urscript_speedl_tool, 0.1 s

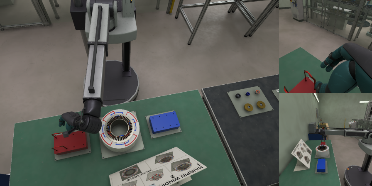R -306 870 260, -44 86 -27, -55 -2 84, 32, tips 15 24 122, 23 71 123, 6 71 123, -9 31 78, -18 32 70. Base. Camera 1081, 6 88 47, 100 -7 0

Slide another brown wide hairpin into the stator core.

speedl(in_tool([0.033, 0.032, 0.079, -0.17, 0.20, 0.30]), a=5)
rq_move(169)
set_thumb([0.000, 0.000, 0.000])
set_index([0.000, 0.000, 0.000])
set_middle([0.000, 0.000, 0.000])
set_ring([0.000, 0.000, 0.000])
set_little([0.000, 0.000, 0.000])
set_base([0.000, 0.000, 0.00])
